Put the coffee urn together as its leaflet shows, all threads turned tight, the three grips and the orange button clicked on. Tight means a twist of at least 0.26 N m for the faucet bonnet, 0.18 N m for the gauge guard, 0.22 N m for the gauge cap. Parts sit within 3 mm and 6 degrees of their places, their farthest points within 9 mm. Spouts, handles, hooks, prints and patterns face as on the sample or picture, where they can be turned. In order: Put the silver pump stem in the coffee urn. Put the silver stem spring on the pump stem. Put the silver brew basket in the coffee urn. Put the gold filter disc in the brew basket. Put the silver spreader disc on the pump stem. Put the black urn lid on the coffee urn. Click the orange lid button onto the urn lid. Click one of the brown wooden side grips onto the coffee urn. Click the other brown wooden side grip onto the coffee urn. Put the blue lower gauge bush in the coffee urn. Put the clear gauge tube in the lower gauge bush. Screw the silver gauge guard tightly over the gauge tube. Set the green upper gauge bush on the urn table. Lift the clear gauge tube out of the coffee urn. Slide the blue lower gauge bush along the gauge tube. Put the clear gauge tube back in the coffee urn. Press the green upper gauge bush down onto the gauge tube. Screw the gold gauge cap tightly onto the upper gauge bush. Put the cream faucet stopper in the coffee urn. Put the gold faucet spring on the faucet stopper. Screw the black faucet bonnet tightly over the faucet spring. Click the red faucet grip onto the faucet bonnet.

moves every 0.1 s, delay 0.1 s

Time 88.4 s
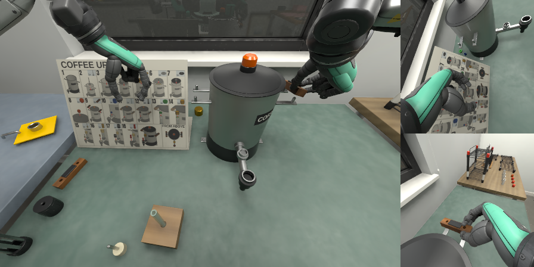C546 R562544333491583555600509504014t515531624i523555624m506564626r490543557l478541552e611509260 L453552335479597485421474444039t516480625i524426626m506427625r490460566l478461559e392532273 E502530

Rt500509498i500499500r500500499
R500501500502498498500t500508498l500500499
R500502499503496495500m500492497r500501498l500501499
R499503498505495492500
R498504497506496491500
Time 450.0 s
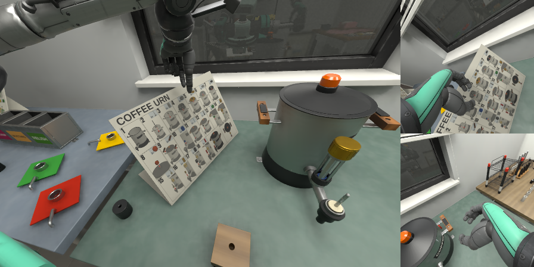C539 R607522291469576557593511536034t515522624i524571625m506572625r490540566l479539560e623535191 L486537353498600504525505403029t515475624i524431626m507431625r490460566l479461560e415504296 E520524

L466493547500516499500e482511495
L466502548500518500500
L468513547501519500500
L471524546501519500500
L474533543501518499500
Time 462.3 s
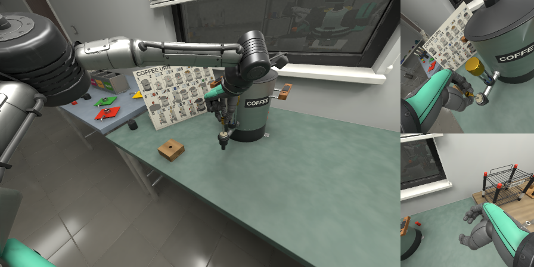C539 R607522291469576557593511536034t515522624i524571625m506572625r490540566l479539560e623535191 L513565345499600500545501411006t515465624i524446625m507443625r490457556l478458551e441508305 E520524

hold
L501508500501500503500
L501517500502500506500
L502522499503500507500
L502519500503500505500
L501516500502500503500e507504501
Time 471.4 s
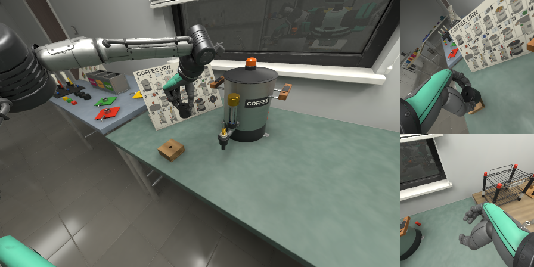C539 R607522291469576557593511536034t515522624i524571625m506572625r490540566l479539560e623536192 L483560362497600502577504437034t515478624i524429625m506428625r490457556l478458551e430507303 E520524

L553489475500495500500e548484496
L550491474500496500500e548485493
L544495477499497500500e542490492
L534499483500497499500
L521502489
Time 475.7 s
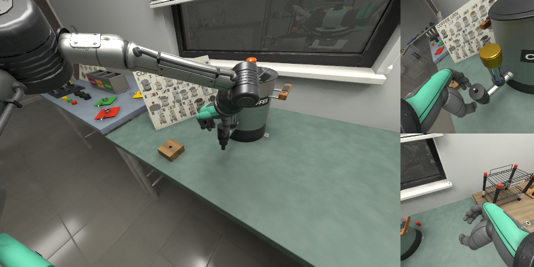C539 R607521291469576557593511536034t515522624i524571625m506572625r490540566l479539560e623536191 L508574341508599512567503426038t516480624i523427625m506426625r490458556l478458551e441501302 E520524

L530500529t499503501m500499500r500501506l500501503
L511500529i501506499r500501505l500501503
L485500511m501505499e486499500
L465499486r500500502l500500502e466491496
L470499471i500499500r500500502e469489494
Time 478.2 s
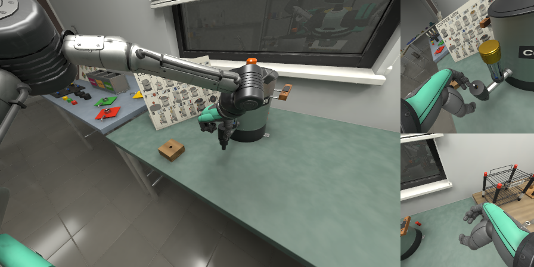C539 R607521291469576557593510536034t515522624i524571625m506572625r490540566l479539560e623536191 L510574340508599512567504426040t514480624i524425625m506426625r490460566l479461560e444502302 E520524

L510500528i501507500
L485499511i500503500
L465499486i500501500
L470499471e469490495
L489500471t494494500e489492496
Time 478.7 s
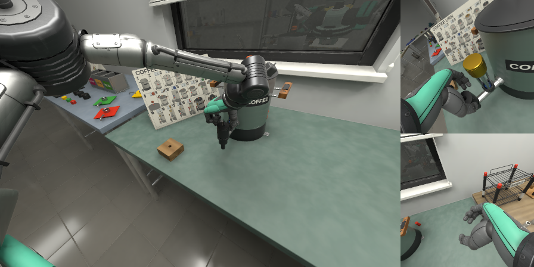C539 R606521291469576557593511536034t515522624i524571625m506572625r490540566l479539560e623536192 L511574346508599512567503426045t521486625i524426625m506426625r490460566l479461560e444502302 E520524

L515500489t497495500e515497499
L534501513t499499500e534506503
L530500529e529510504
L511500529e512507503
L485500511
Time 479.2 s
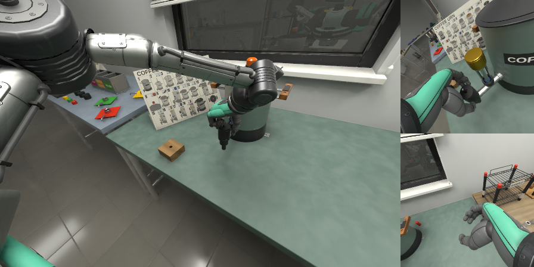C539 R607521291469576557593511536034t515522624i524571625m506572625r490540566l479539560e623536191 L516574346507599512567504426043t514480624i524424625m506421626r490460566l479461560e450503303 E520524

L465499486t501500500
L469500471
L489500471t495493499
L516500489t497494499
L535500513t499499500e535504502
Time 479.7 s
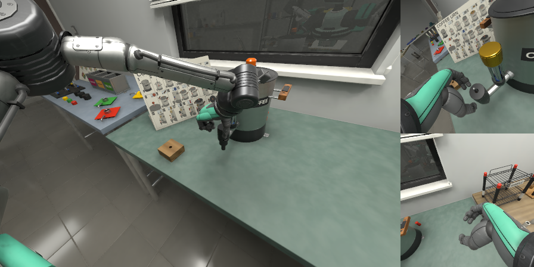C539 R607521291469576557593510536034t515522624i524571625m506572625r490540566l479539560e623536191 L508575341508599512567503426041t516482624i524426625m506426625r490460566l479461560e441502303 E520524

L530500528e531508503
L510500528e511504501
L485500511e485499500
L466499487e466493497
L470499471e468492496
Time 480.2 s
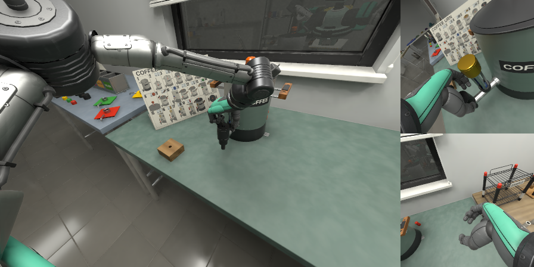C539 R607522291469576557593511536034t515522624i524571625m506572625r490540566l479539560e622536191 L514575349508599511567503426040t515481624i524426625m506426625r490460566l479461560e448503303 E520524

L489500471t495493499e489494497
L516499489
L535500513
L530501528
L510500528t501500500
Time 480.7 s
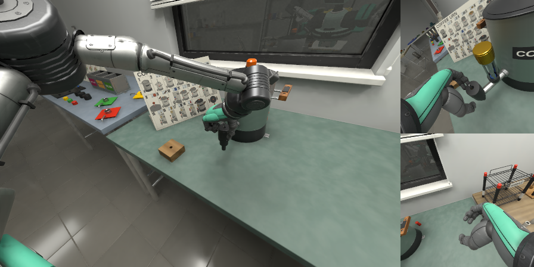C539 R607522291469576557593510536034t515522624i524571625m506572625r490540566l479539560e623536191 L513575343507599512567504426043t515480624i523420626m506425625r490460566l479461560e448503303 E520524

L484500511e485499500
L465499487e466491496
L470499471t499500500e469491495
L489500471t493494500e489492496
L515499488500496500500t496494500
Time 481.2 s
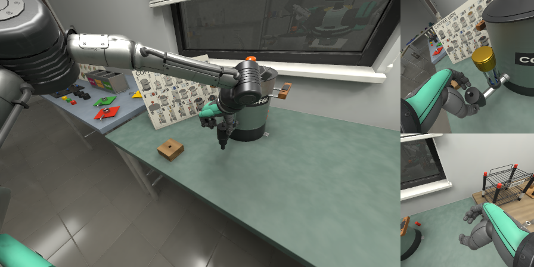C539 R607521291469576557593511536034t515522624i524571625m506572625r490540566l479539560e623536192 L508575343508599512567504426044t518485625i524426625m506426625r490460566l479461560e441502302 E520524

L532500512500489500500t499498500
L526501522499487500500
L506501513500492500500t501501500
L492500501i500504500
L491498497i500501500m501505500
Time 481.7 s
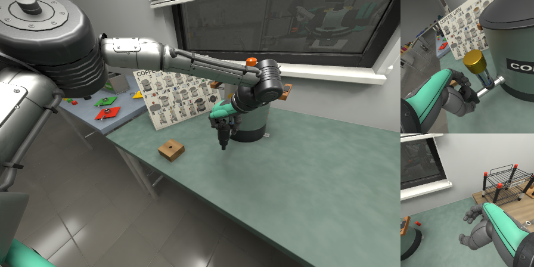C539 R607522291469576557593511536034t515522624i524571625m506572625r490540566l479539560e623535191 L515575346506599512576504436041t515480625i524426625m506422626r490460566l479461560e452504303 E520524

Lm500502500
Li500499500
Lm500499500
Lt500497500i500503500m500503500
L499500500t500495500i500505500m500505500
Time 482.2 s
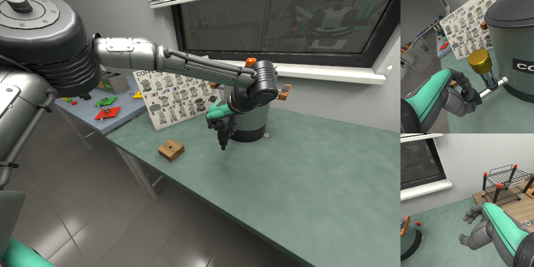C539 R607522291469576557593511536034t515522624i524571625m506572625r490540566l479539560e623536191 L513575345506599513577504436040t515481625i524426625m506426625r490460566l479461560e451504303 E520524

Lt500495500i500505500m500505500
Lt500492498m500504498
Lt502475493i499510497m499511496r500500498l500500498
Lt504461485i498518494m499518493r500500497
Lt504457482i497520493m499520492l501500497
Lt504457482i497521493m500521491r500500497
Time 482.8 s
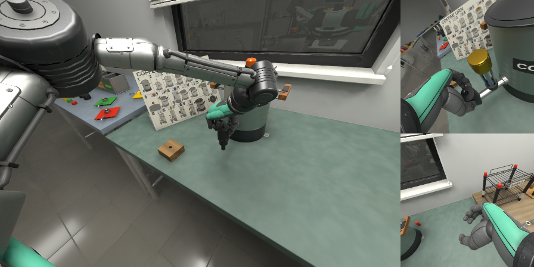C539 R607522291469576557593511536034t515522624i524571625m506572625r490540566l479539560e623536191 L513575345506599513576504436033t516478624i524430625m506429625r490460564l478460558e450504303 E520524

Lt504458482r500500497l501499498
Lr500500497l500500498
Lr500500497l500500498
hold
Lr500499497l500499498
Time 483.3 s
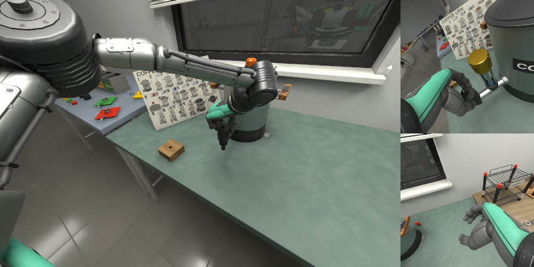C539 R607522291469576557593511536034t515522624i524571625m506572625r490540566l479539560e623536191 L513575345506599513577504436032t516477624i524430625m507429625r491460559l479460554e450504303 E520524

hold
hold
L499499500500508500500r499499499l500499498
L498499500500516500500
L498499500500520500500e480495498
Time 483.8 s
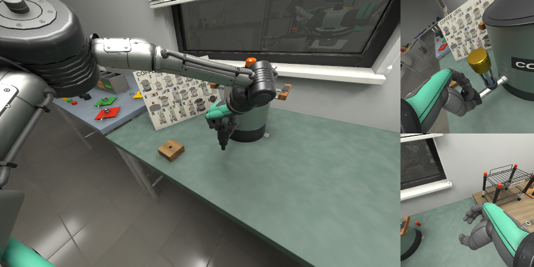C539 R607522291469576557593511536034t515522624i524571625m506572625r490540566l479539560e623536191 L513575345507599512572503431032t517477624i524430625m507429625r490458557l478459552e449504303 E520524

L498499500500520500500m498520492r500498499
L499499501500520500500
L499499501500521500500
L498499501501521500500t497458481m501518493e478498497
L498499501501520500500
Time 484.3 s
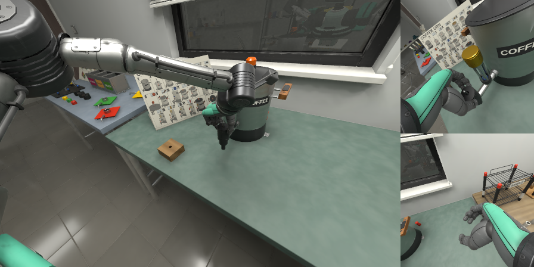C539 R607521291469576557593511536034t515522624i524571625m506572625r490540566l479539560e623536192 L513575345511599509544503410031t522477624i524431625m504432624r490457556l478458551e439503303 E520524

L499499501500513500500t494458481
L499499501
hold
Lt493458481
hold
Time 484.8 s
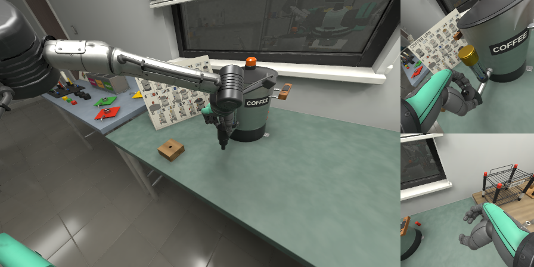C539 R607522291469576557593511536034t515522624i524571625m506572625r490540566l479539560e623536191 L513575345512599507531503405031t522477624i524431625m505432624r490457556l478458551e434502302 E520524

L498499501500503500500t492458481
L498499501500507500500
L497499501500510500500
L497500501500511500500t491458481
L496500501500512500500
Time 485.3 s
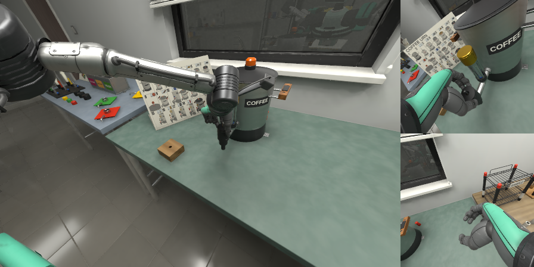C539 R607522291469576557593511536034t515522624i524571625m506572625r490540566l479539560e623536192 L512575345513599506523503403031t523477624i524431625m505432624r490457556l478458551e432503302 E520524

L499499500500498500500t488457481
hold
hold
Lt494458481
L499500501
R503500500500499500500 Lt497472491i498514497m501512496
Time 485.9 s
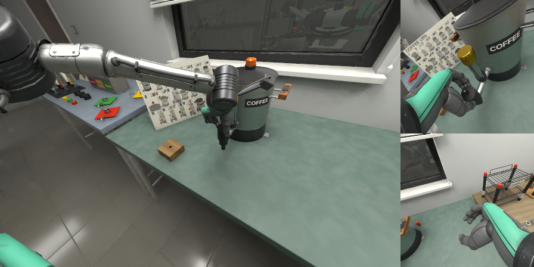C539 R607522291469576557593511536034t515522624i524571625m506572625r490540566l479539560e623536192 L513575345513599506524503403032t515477624i524430625m505431625r490457556l478458551e431503302 E520524

R516500499500496500500 L499501501t499493499i500503500m500503500
R530502497500493500500 Lt501500500i500499500m500499500
R543503493500490500500 Lt500501500i500498500m500498500
R550505490500487500500 L500500500i500498500m500497500
R553507486501486500500 L500499500t499501500i500498500m500497500
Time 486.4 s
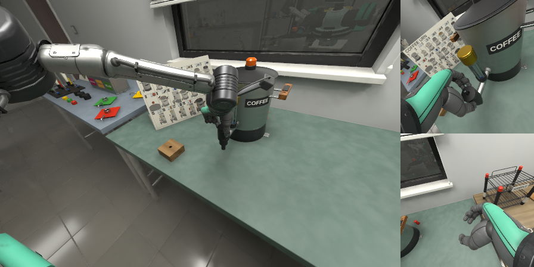C539 R617523290464576554589511544034t515522624i524571625m506572625r490540566l479539560e620528179 L513575345513599506523503403036t516481625i524428625m505430625r490457556l478458551e431504302 E520524

R550509485501487500500 L500495500t500506499i500494500m500494500r500501502l500501501
R540509486501490500500 L500486500t499510499i500490500m501491500r500504504l501503503
R526509490500493500500 L500477499t500506500i500493500m501494500r500501505l501502505e497490494
R513505494500496500500 L500473499t500501500i500498500m501497500r500501503e497488493
L498473499499500500500t500497500m501500500r500500507l500500506e496489493
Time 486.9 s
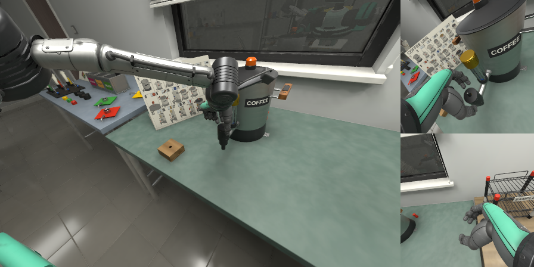C539 R638527283454576546579511561034t515522624i524571625m506572625r490540566l479539560e616523171 L512570345513599506523503403054t515489624i524419626m505421625r490459560l479461554e431502301 E520524

R500499500 L493475498497500500500t501487499i499506499m500505499r500501504l500500503
L487478495495499501500t500496500i500503500m500503500r500500504l500500503
L482482494495499501500t500491500i499505500m500504500r500500501l501500500
L483487494496500501500t499502501i500500501m500500501l500500501
L490493496498500500500
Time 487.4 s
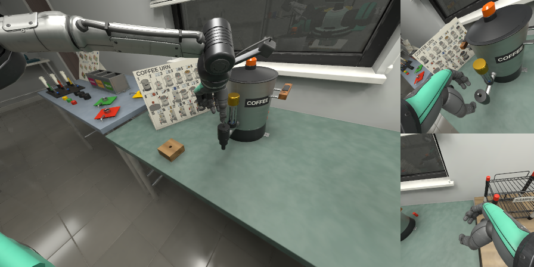C539 R639527283453576546578511562034t515522624i524571625m506572625r490540566l479539560e616523172 L508559343512599502524499403042t515480624i524424625m506424625r490460566l479461559e426498297 E520524

L497497499499500500500i500499500
L500500500
hold
hold
hold
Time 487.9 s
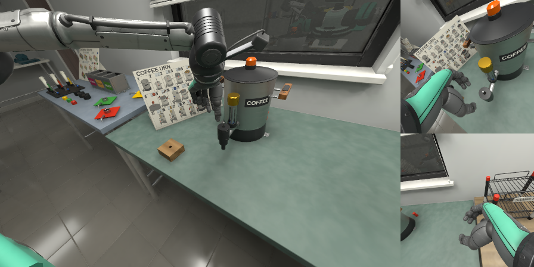C539 R639527283453576546578511562034t515522624i524571625m506572625r490540566l479539560e616523172 L506557342511599500524497403044t515482625i523423626m506424626r490460566l478461560e423498296 E520524

B500500501
B501498507
B504495518
B506491531
B509489542
B510486553
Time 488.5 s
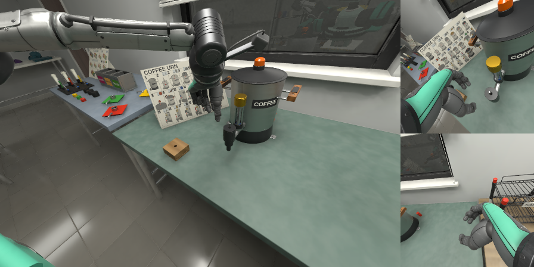C539 R639527283453576546578511562034t515522624i524571625m506572625r490540566l479539560e615523170 L506557342511599500524497403044t515482625i523423626m506424626r490460566l478461560e424498297 E520524

B513484562
B514481570
B516480576
B516479581
B517479584
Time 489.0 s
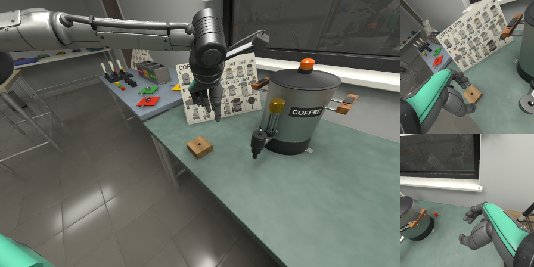C539 R639527283453576546578511562034t515522624i524571625m506572625r490540566l479539560e614523168 L506557342511599500524497403044t515482625i523423626m506424626r490460566l478461560e425498298 E520524

B518478585
B518478584
B517479580
B515480576
B514482570
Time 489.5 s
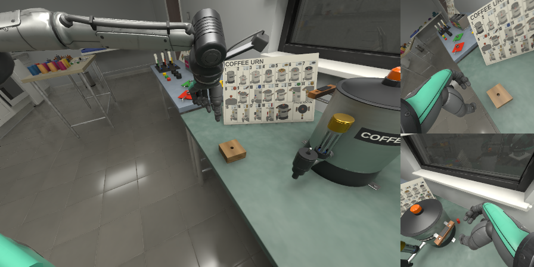C539 R639527283453576545578511562034t515522624i524571625m506572625r490540566l479539560e614523168 L505557342511599499524497403044t515482625i523423626m506424626r490460566l478461560e424498298 E520524

B512484562
B511486552
B509489542
B506492531
B503495519
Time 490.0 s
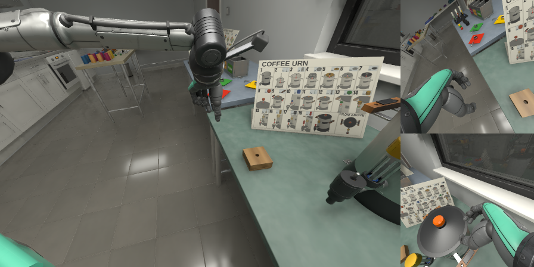C539 R639527283453576545578511562034t515522624i524571625m506572625r490540566l479539560e615523170 L505557342511599499524497403044t515482625i523423626m506424626r490460566l478461560e423498297 E520524

hold
hold
hold
hold
hold
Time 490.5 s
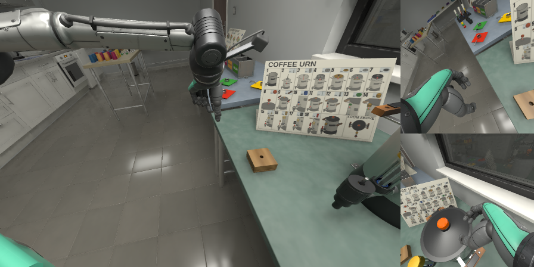C539 R639527283453576546578511562034t515522624i524571625m506572625r490540566l479539560e616523172 L506557342512599500524497403044t515482625i523423626m506424626r490460566l478461560e423498297 E520524

E496497
E477486
E449469
E426456
E423454
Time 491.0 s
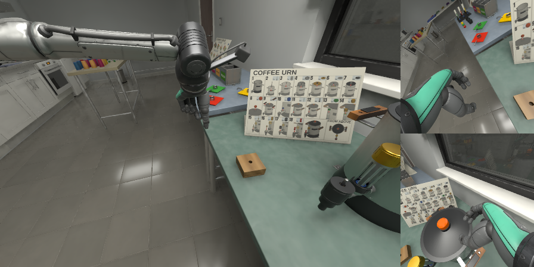C536 R633528296449576540571511570034t515522624i524571625m506572625r490540566l479539560e621524183 L493558342511599501534497406044t515482625i523423626m506424626r490460566l478461560e416499288 E514521

E443466
hold
hold
hold
hold
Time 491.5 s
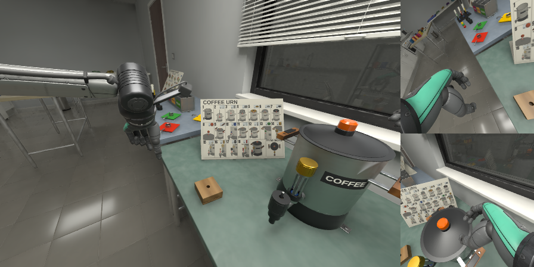C528 R613531324441576528553511584034t515522624i524571625m506572625r490540566l479539560e628527211 L467561336511599503554497416044t515482625i523423626m506424626r490460566l478461560e404502266 E500512

hold
hold
R512508501500497500500 L491498492498499499500
R525517503500494500500 L481497483496499499500
R534528507500492500500 L471495475493498499500
R536535510500492500500 L465495471491498498500
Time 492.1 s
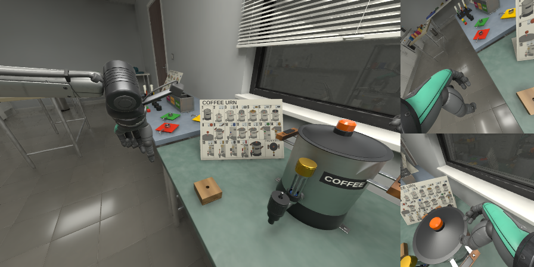C528 R619536325439576524548511587034t515522624i524571625m506572625r490540566l479539560e628528212 L462561331512599500555493417044t515482625i523423626m506424626r490460566l478461560e401503263 E500512

R531544512500495500500 L462495469490497498500e468518475
R523550512500497500500 L461495469490497498500
R513554511 L462495469490497498500
R506555510 L464494470490497498500
R500557508 L470496475492497498500
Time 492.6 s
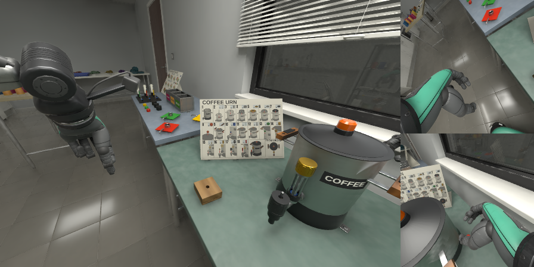C528 R631560331437576520542511590034t515522624i524571625m506572625r490540566l479539560e629533218 L444558316516598485559478422044t515482625i523423626m506424626r490460566l478461560e386511250 E500512

R498557508 L478497481494498499500
R496557507 L488498490
R495554506
R495546504500500499500
R496534503 L500500500
